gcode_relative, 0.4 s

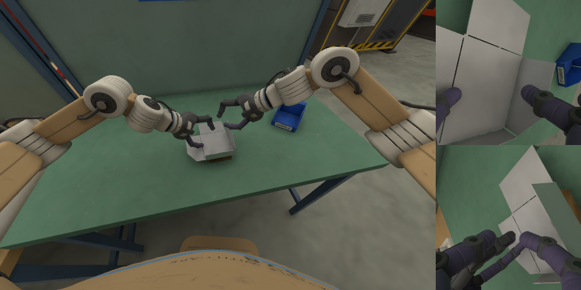R 494 3 145, 29 66 -69, -30 -62 -72, 23, tips 0 -21 146, 0 19 146. L 475 57 98, 46 -55 -69, 44 -53 72, 61, tips 0 21 146, 0 -57 148. Base. Head 3 50. Camera 102 4 477, 64 3 -77, 5 -100 0

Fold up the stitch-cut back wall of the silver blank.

T1 G91 G1 X-8.5 Y31.6 Z-19.4 A-0.8 B2.0 C-11.5 S24.3
T2 G91 G1 X48.6 Y62.6 Z-8.6 A-3.8 B-3.1 C-0.7 S26.3
T2 M100 (index) 0.0 32.7 -2.3
